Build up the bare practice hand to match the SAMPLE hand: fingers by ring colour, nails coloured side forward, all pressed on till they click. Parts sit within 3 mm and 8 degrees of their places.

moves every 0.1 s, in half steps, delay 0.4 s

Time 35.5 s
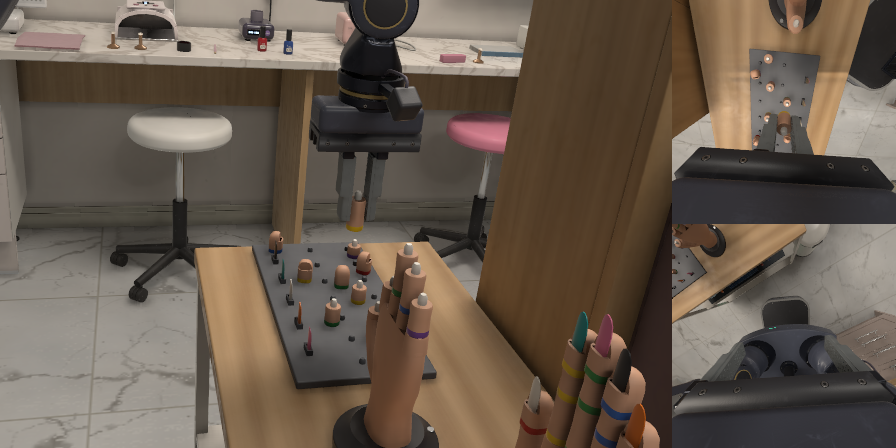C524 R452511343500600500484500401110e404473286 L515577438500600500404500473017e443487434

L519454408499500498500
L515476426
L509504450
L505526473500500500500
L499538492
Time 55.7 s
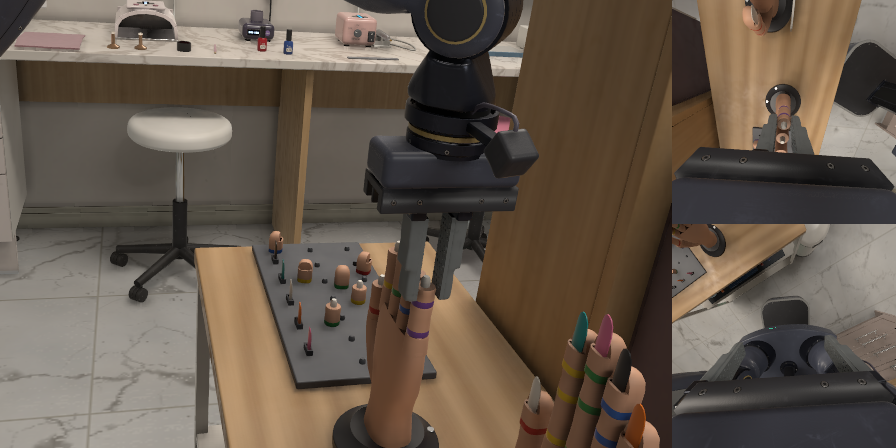C524 R452511343500600500484500401110e404473286 L527573389500600500404500473018e458491416

L498494501
L498492501
hold
hold
L497498499
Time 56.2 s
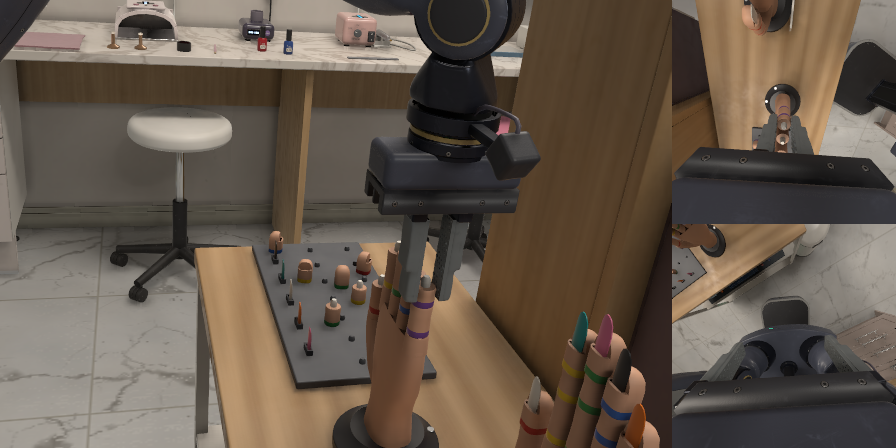C524 R453512343500600500484500401110e404474286 L527573389500600500404500473018e458491416

hold
hold
hold
L497498499500500500500
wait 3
L497498499500500500510
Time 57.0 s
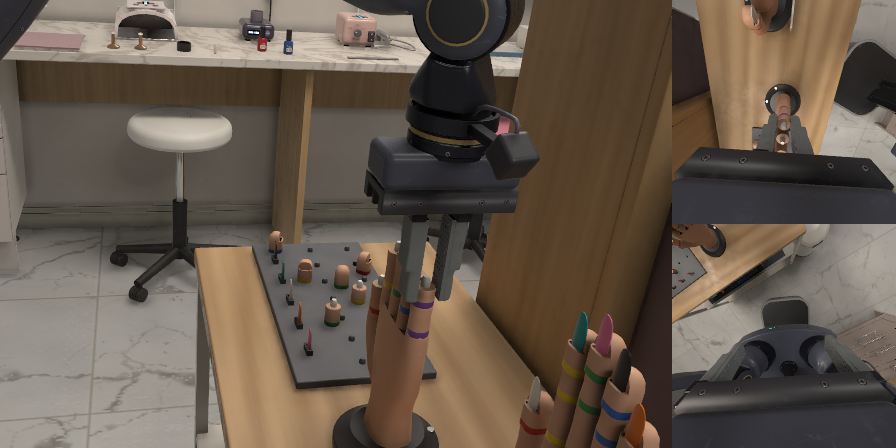C524 R452511343500600500484500401110e404473286 L527573389500600500404500473018e457490416

L497498499500500500508
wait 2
L499492503500500500503
L499466509
L500444522
L500444551
L501464581
L501488598
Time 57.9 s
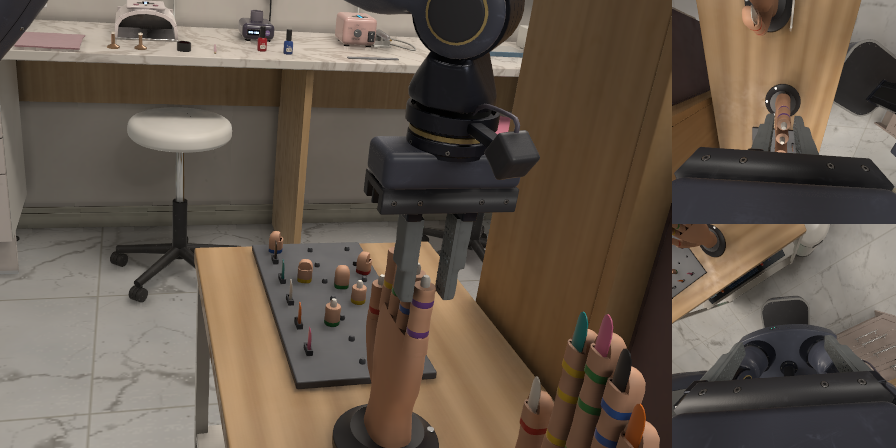C524 R452512343500600500484500401110e404473286 L528570390500600500404500473031e457490416

L501512598
L502538589
L501562577
L500580556
L499592543
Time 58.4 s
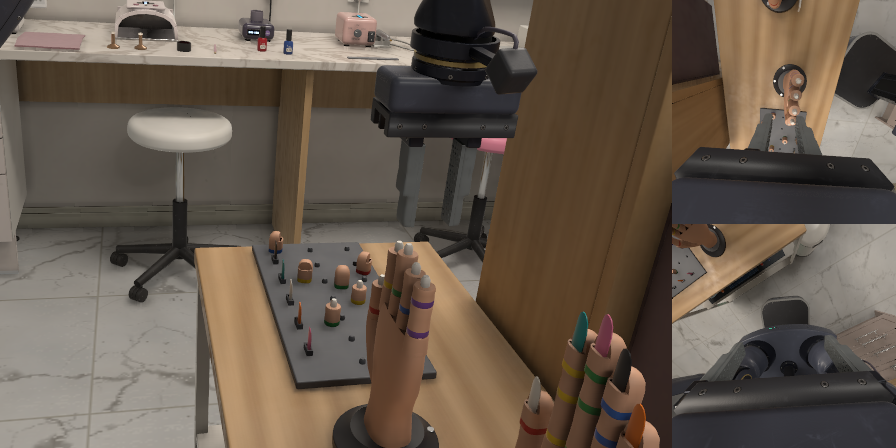C524 R452511343500600500484500401110e404473286 L528562408500600500404500473031e452489424

L501596530
L498598518
L497596510
L498582505
L498564501
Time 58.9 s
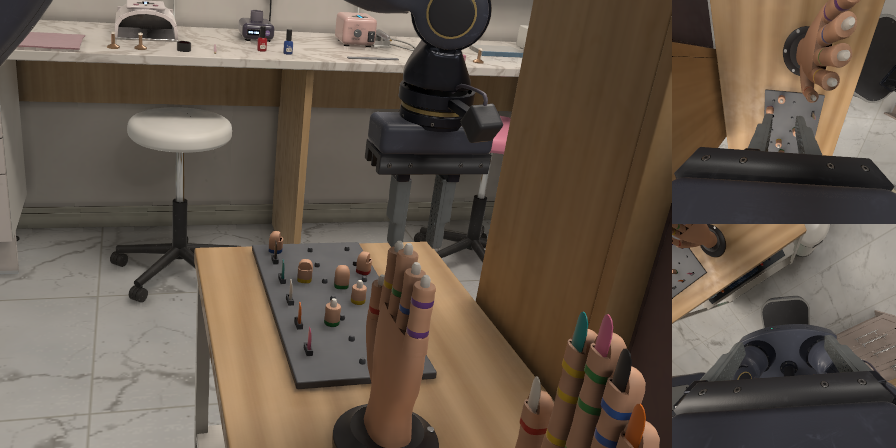C524 R452511343500600500484500401110e404473286 L529583425500600500404500473031e457495430

L498542501
L498522501
hold
hold
hold
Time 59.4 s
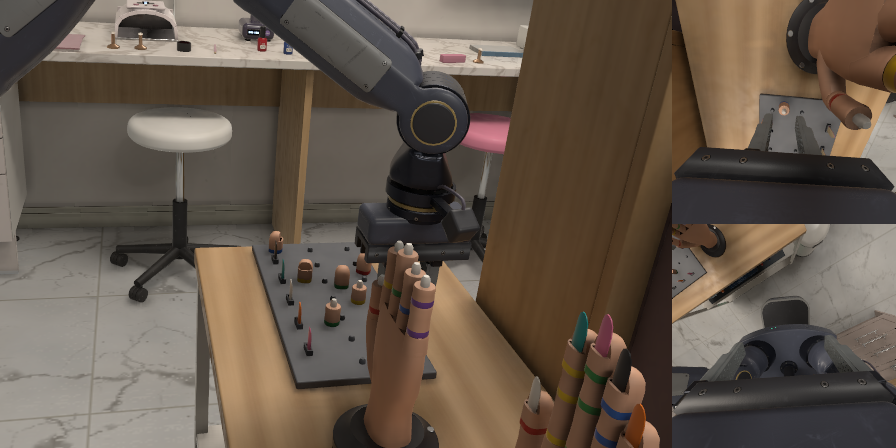C524 R452511343500600500484500401110e404473286 L529605428500600500404500473031e464503431

hold
L497514497
L497530497
L497532497
L499524498
L497514499
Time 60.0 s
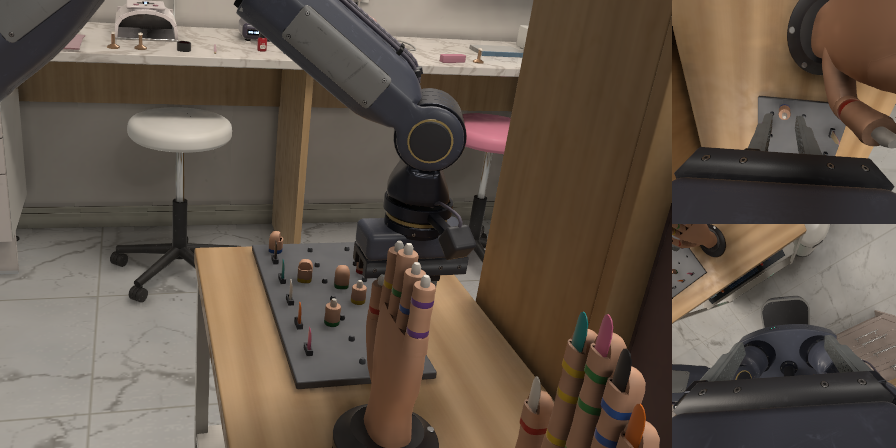C524 R452511343500600500484500401110e404473286 L529607428500600500404500473031e465503431

L497508499
hold
hold
L499498498499500498469
hold
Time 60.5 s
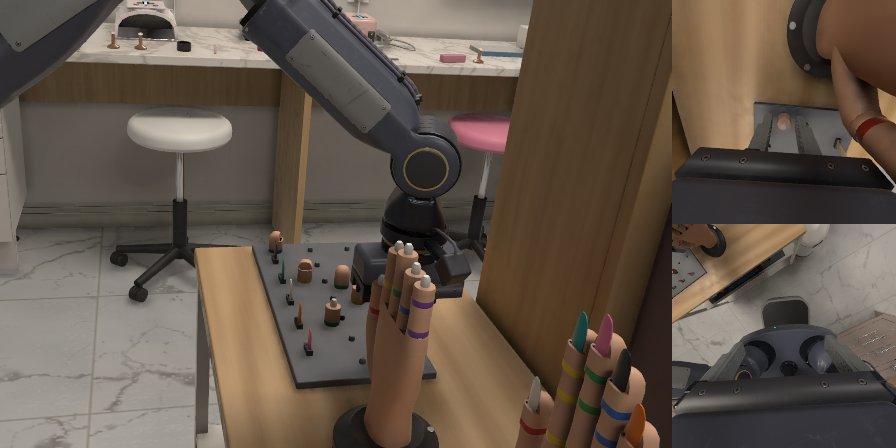C524 R452511343500600500484500401110e404473286 L528614427500600500404500473031e467506431

hold
hold
hold
hold
hold
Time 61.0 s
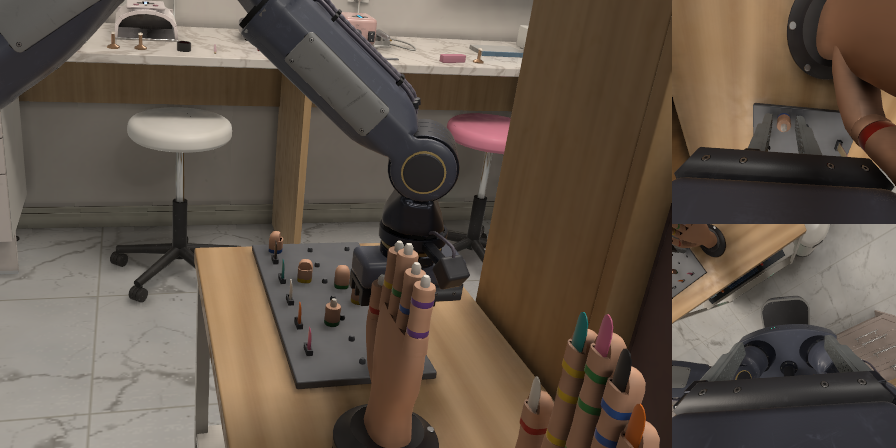C524 R452511343500600500484500401110e404473286 L529615427501600500404501473031e467506432

hold
L497464499
L497428499
L497404497
L498394494
L499388492501500502500
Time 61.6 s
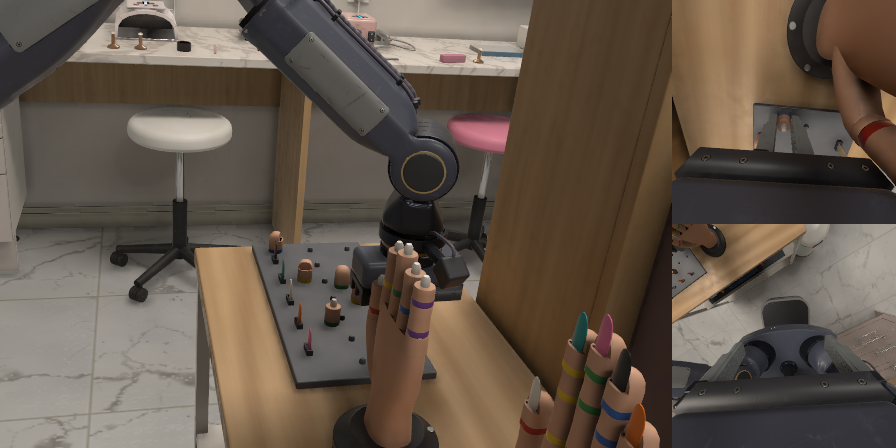C524 R452512343500600500484500401110e404473286 L528614427500600500404500473018e466505432

L498386488
L497392486
L496390484
L495392481
L497388475
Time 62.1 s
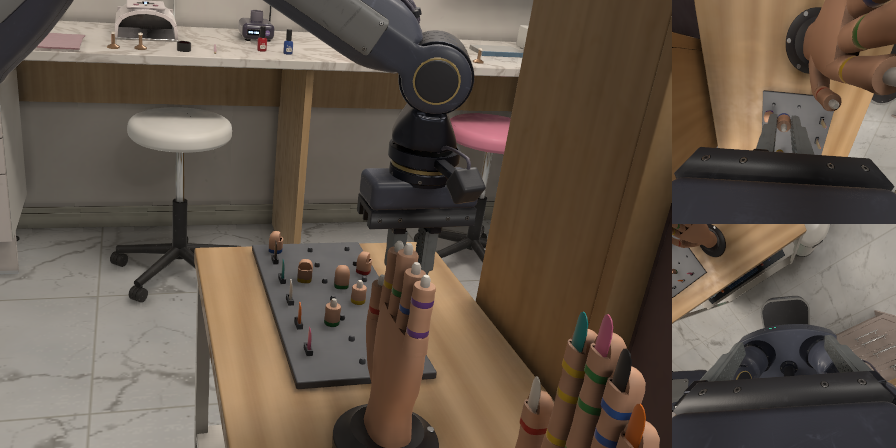C524 R452511343500600500484500401110e404473286 L529586426501600500404501473018e456494430

L496394472
L496394465
L493396460
L493400453
L494414445
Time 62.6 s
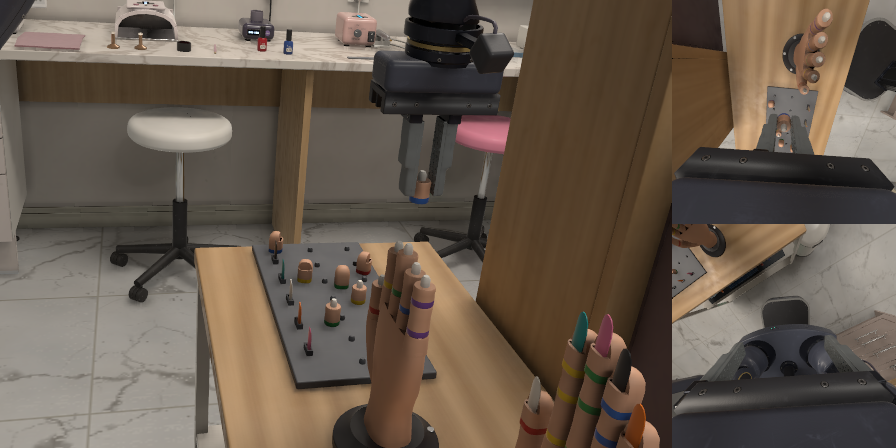C524 R452511343500600500484500401110e404473286 L528554420500600500404500473018e450488426

L493436436
L492480433
L491526437
L494568451
L496592467
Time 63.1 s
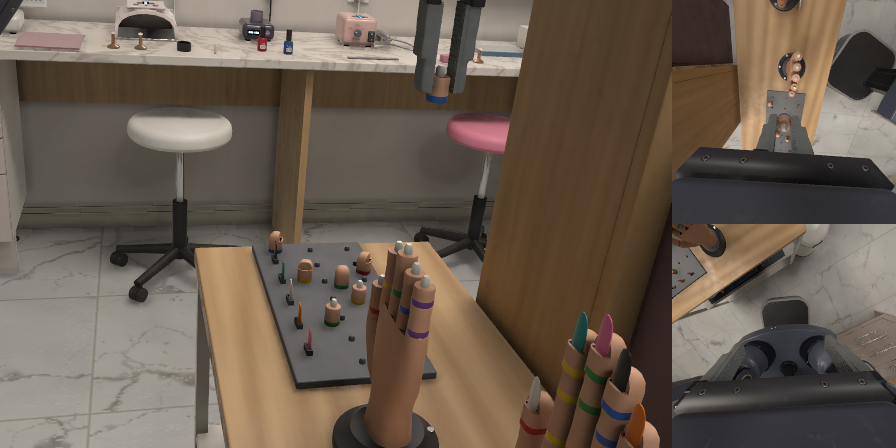C524 R452511343500600500484500401110e404473286 L527531408500600500404500473018e451486419

L496598482498500501500
L496590491
L499570496
L497554499
L497528499
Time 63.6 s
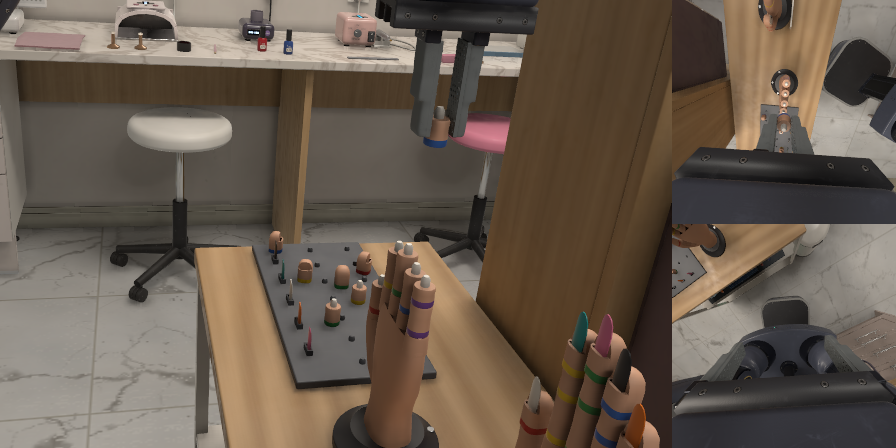C524 R452511343500600500484500401110e404473286 L526548395499600500404500473018e451486418

hold
hold
hold
hold
L498510501
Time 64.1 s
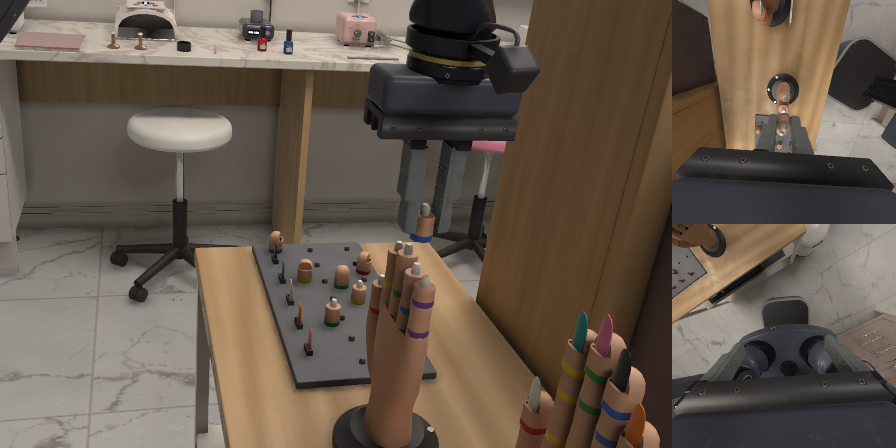C524 R452511343500600500484500401110e404473286 L526560395500600500404499473018e453487419

L498522501
L498526501
L497520499
L497516499
L498516501
L498516501
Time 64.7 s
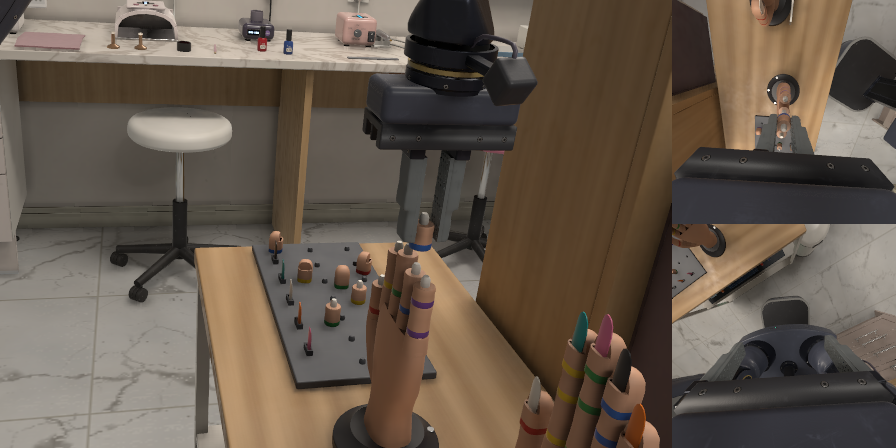C524 R452511343500600500484500401110e404473286 L526563395499600500404499473018e453488419

L497516499
L497518499
L497524499
hold
hold
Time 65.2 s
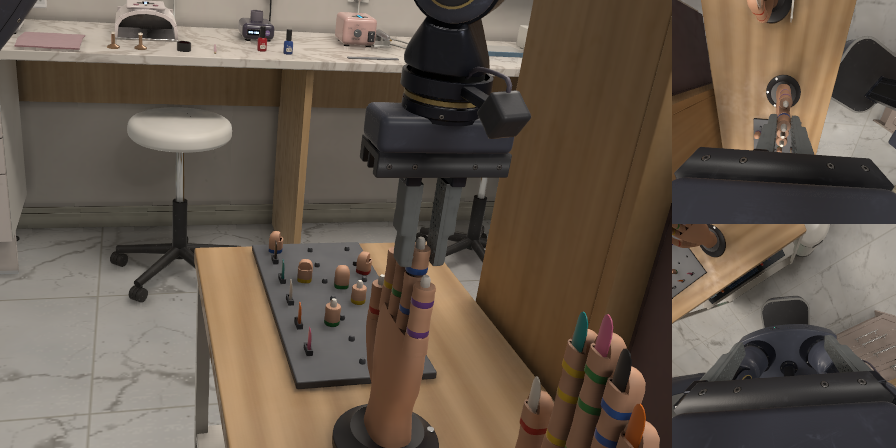C524 R452511343500600500484500401110e404473286 L526568395500600500404500473018e454488419

L498512501
L498504501
L498498501
L498494501
hold
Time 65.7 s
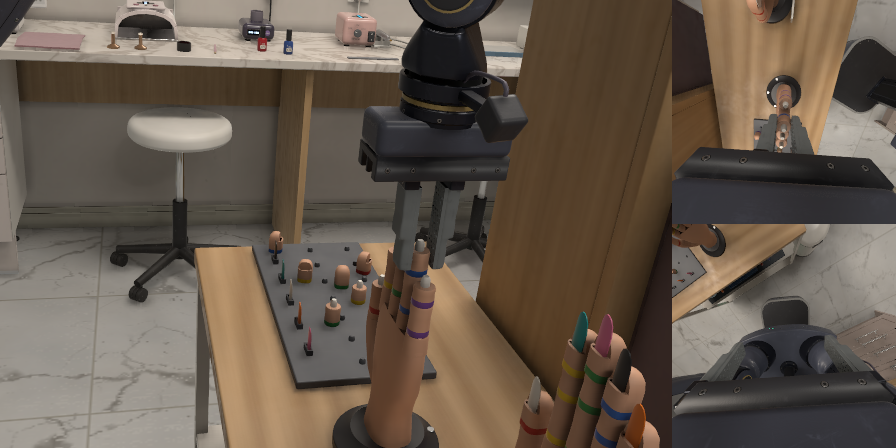C524 R452512343500600500484500401110e404473286 L526568395500600500404500473018e455489419

hold
L497498499
hold
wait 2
L497498499500500500510
L497498499500500500508
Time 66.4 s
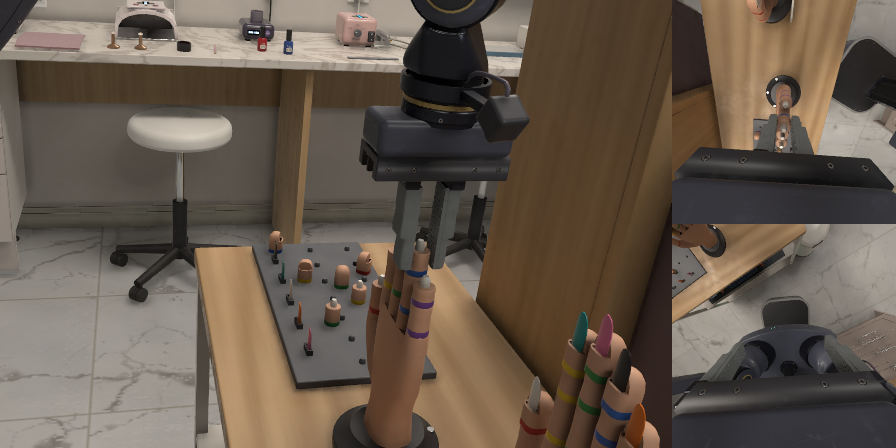C524 R452511343500600500484500401110e404473286 L526568395500600500404500473018e454489419

hold
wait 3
L497488503500500500505
L496464508
L491458522
L483488551
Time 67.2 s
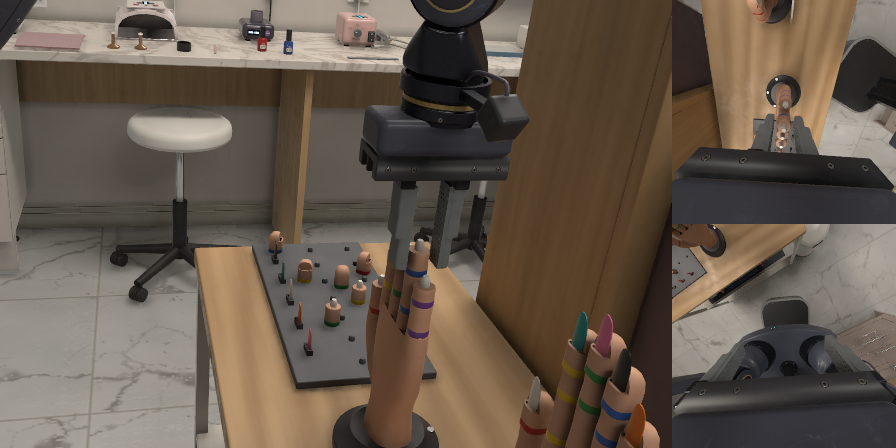C524 R452511343500600500484500401110e404473286 L526568394500600500404500473026e454489419

L475520580502500499500
L471538594
L472546592
L472552592
L473554587
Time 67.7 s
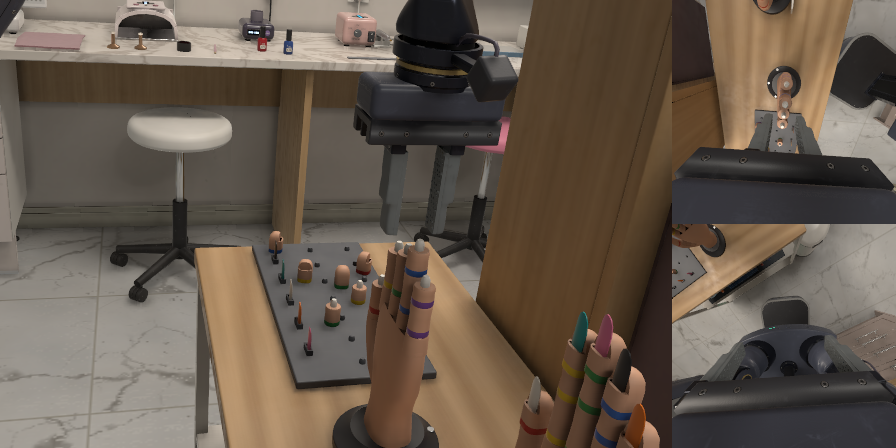C524 R452511343500600500484500401110e404473286 L523565405500600500404500473031e449486423

L474558585
L475564580
L475572576
L478576566
L482578554
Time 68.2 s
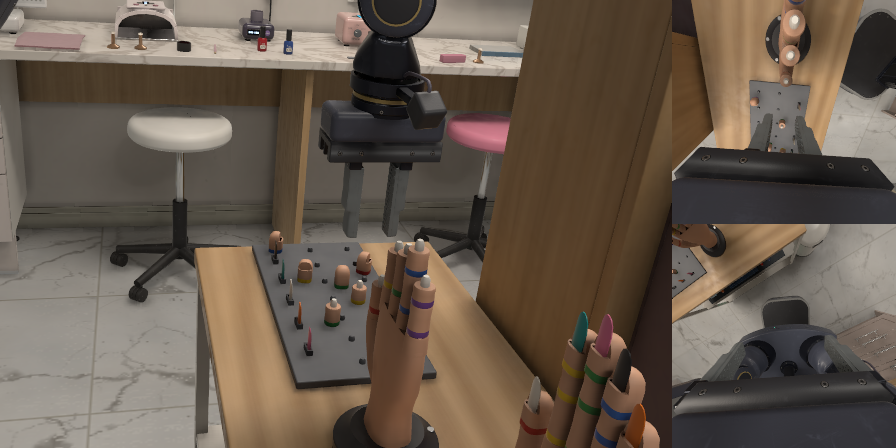C524 R452511343500600500484500401110e404473286 L516579430500600500404500473031e445487432

L488574537
L494560517
L496542506
L497516499
L497502499
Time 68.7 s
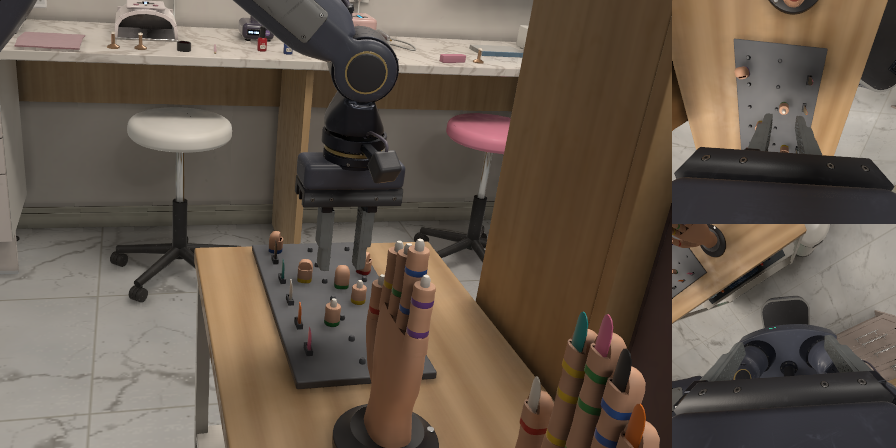C524 R452511343500600500484500401110e404473286 L511600447500600500404500473031e449493439

hold
hold
L499516496
L498532494
L497536497
L497528499
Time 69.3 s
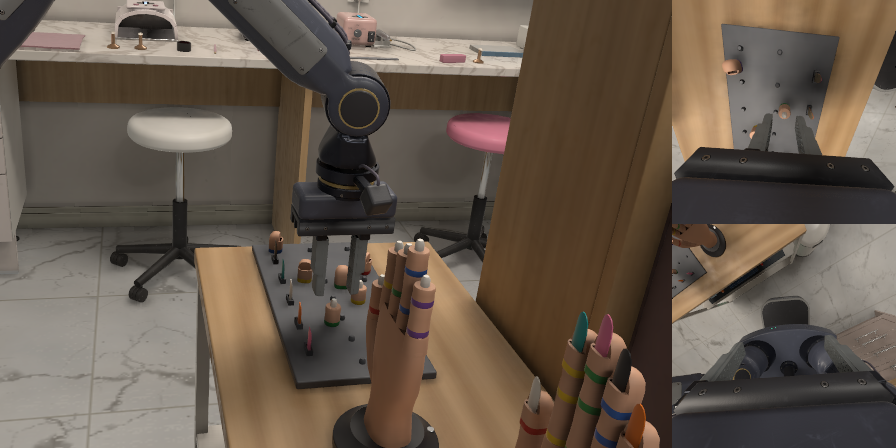C524 R452511343500600500484500401110e404473286 L511606447500600500404500473031e452496440

L497518499
L497506499
L497500499
L499498498500500500469
hold
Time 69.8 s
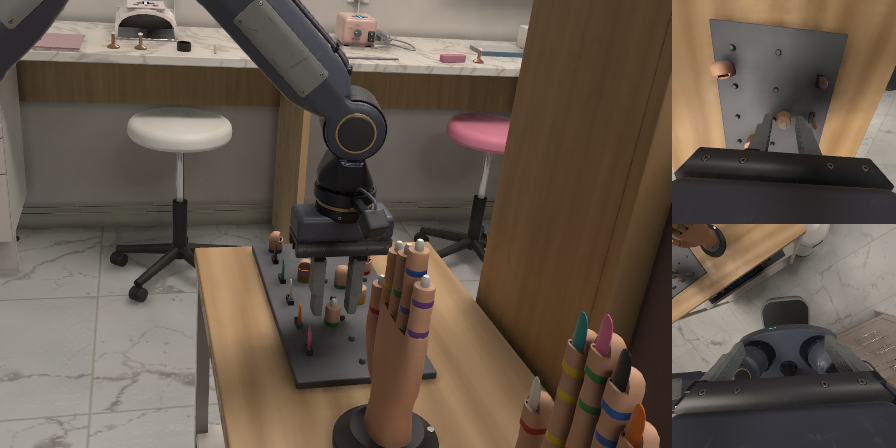C524 R452511343500600500484500401110e404473286 L511614447500600500404500473031e456499440

hold
L497498499
hold
hold
hold
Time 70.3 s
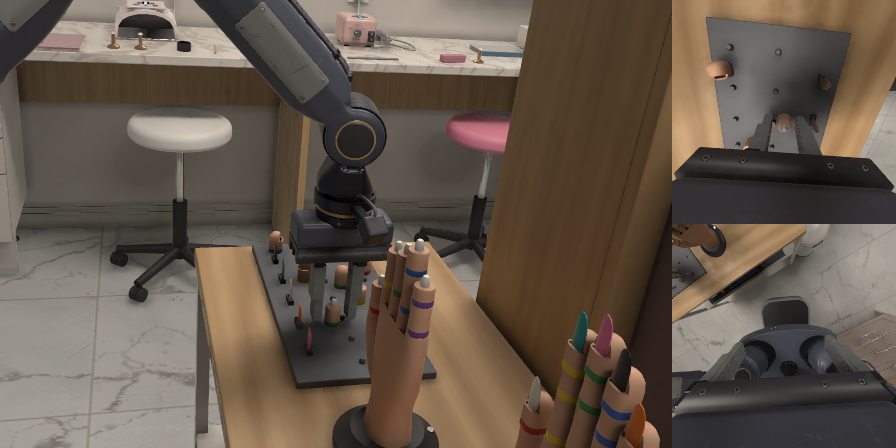C524 R452511343500600500484500401110e404473286 L511614447500600500404500473030e456500440

hold
L499466496
L501432491
L503412475
L509406460
L513408450
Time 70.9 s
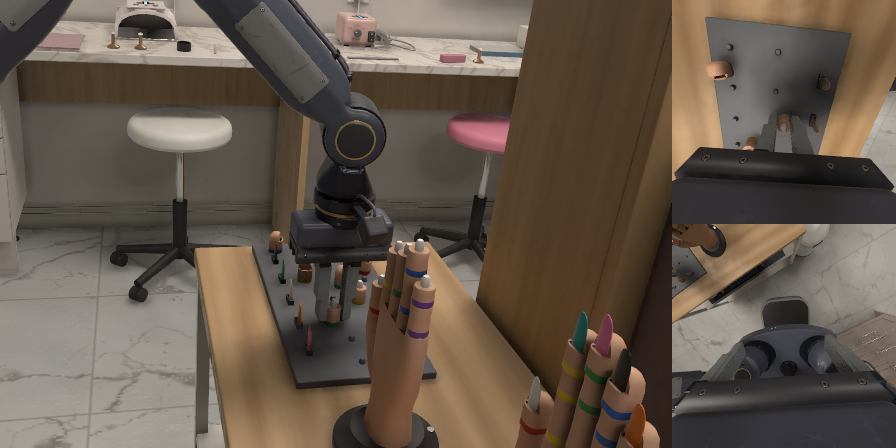C524 R453512344500600500484500401110e404473286 L511612447500600500404500473018e455498440

L516410441
L518414433
L518418429
L517422427
L519426425
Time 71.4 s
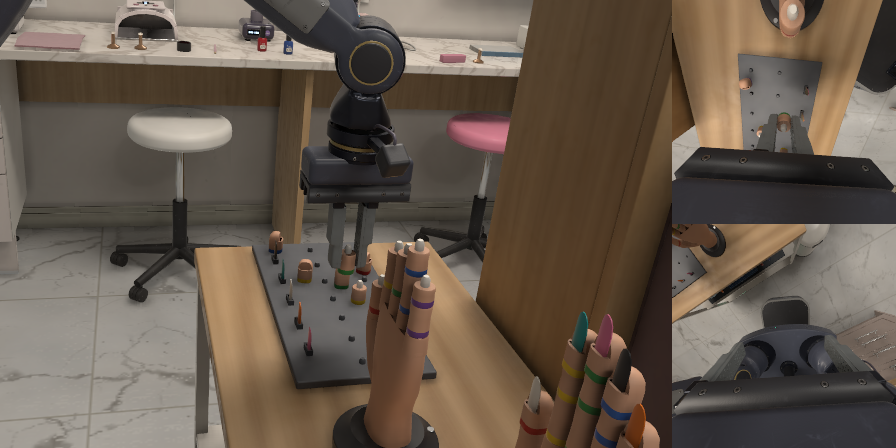C524 R452512343500600500484500401110e404473286 L514586434500600501404500473018e446489434

L521428419
L521432419497502499500
L519442426
L516454434500500500500
L511476449
